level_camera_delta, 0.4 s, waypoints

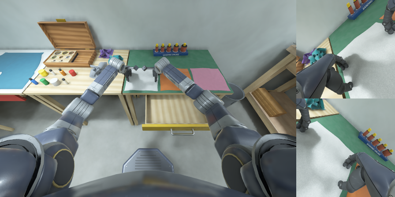R 57 564 577, 0 100 0, -7 0 100, 45, tips 15 16 125, 23 76 126, 6 76 125, -10 40 66, -22 39 59. L -153 564 580, 0 100 0, -6 0 -100, 45, tips 15 -17 124, 24 -77 126, 6 -77 125, -10 -40 66, -21 -39 60. Base. Head 0 56. Camera 1399, 0 83 56, 100 0 0

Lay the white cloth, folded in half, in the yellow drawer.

R500502500500500500478t500508500i500490500m500493500r500500500l500500500 L500502500499500500486t500493500i500509500m500507500r500500500l500500500 B500500500 E500500
